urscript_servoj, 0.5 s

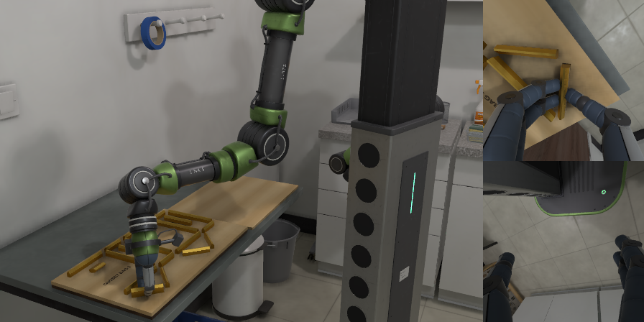R joints 0 -28 84 0 -113 0, 71 -221 715, -28 0 -96, 96 0 -28, 126, tips 0 -75 146, 12 74 147, -12 74 147. L joints 82 3 87 -31 -80 -105, 98 638 837, 12 -6 -99, -89 43 -13, 4, tips 0 10 143, 12 -11 145, -12 -11 145. Torso joints 736. Base. Camera -803 1182 1484, 70 -64 -32, -68 -73 -1
servoj([0.0004, -0.4901, 1.4743, -0.0010, -1.9648, 0.0016]) # right
rq_move(0) # right
set_thumb([0.000, -0.075, 0.146]) # right
set_index([0.012, 0.074, 0.147]) # right
set_middle([-0.012, 0.074, 0.147]) # right
servoj([1.4354, 0.0598, 1.5101, -0.5424, -1.4032, -1.8344]) # left
rq_move(247) # left
set_thumb([0.000, 0.010, 0.143]) # left
set_index([0.012, -0.011, 0.145]) # left
set_middle([-0.012, -0.011, 0.145]) # left
set_torso([0.736])
set_base([0.000, 0.000, 0.0000])

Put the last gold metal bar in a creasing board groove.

servoj([1.4363, 0.0498, 1.6249, -0.5356, -1.4928, -1.8891]) # left
rq_move(234) # left
set_thumb([0.000, 0.014, 0.144]) # left
set_index([0.012, -0.015, 0.146]) # left
set_middle([-0.012, -0.014, 0.146]) # left
